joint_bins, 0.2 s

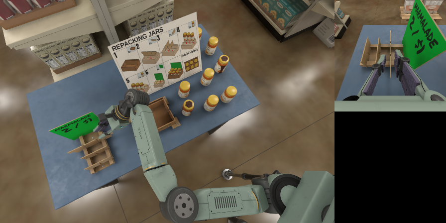R joints -49 108 94 82 122 96 -97, 874 250 122, 31 72 -62, 92 -39 0, 22. Torso joints 592. Base. Camera 563 184 823, 21 -25 -94, -76 -65 0

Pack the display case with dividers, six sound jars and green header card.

129 126 131 124 130 125 129 39 128 128 128 128
